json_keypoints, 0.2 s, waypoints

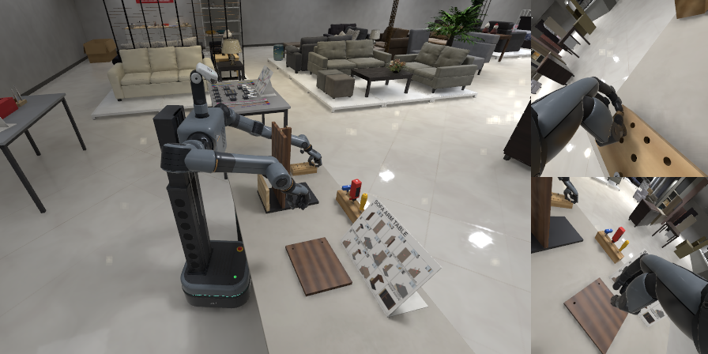R 499 -342 1064, 1 0 -100, 80 60 0, 10, tips 17 33 123, 25 60 125, 6 60 125, -14 61 121. L 679 460 765, -1 1 -100, -100 9 1, 0, tips 18 -36 107, 25 -55 108, 6 -44 70, -13 -41 61. Base. Camera 433 -1232 1799, -6 83 -56, 100 6 -1
{"right": {"points": [498.0, -341.7, 1184.2, 486.9, -351.5, 1064.2, 511.2, -333.1, 1064.3], "thumb": [16.9, 33.1, 123.4], "index": [24.7, 60.0, 124.6], "middle": [5.6, 60.1, 124.8], "ring": [-13.8, 60.6, 121.0]}, "left": {"points": [680.6, 459.2, 884.8, 669.3, 461.2, 765.0, 689.3, 459.4, 764.7], "thumb": [17.5, -35.5, 106.8], "index": [24.6, -54.7, 108.4], "middle": [5.6, -43.8, 69.6], "ring": [-13.3, -40.6, 61.5]}, "base": [0.0, 0.0, 0.000]}

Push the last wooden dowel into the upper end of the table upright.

{"right": {"points": [497.9, -341.6, 1184.2, 486.9, -351.3, 1064.2, 511.1, -333.0, 1064.3], "thumb": [16.5, 33.7, 124.2], "index": [24.3, 60.4, 125.0], "middle": [5.6, 60.2, 124.7], "ring": [-14.2, 61.0, 120.8]}, "left": {"points": [680.7, 459.2, 886.7, 669.5, 461.2, 766.8, 689.4, 459.3, 766.6], "thumb": [17.5, -37.5, 106.8], "index": [24.7, -52.7, 107.4], "middle": [5.6, -43.8, 66.6], "ring": [-13.2, -41.6, 59.5]}, "base": [0.0, 0.0, 0.001]}
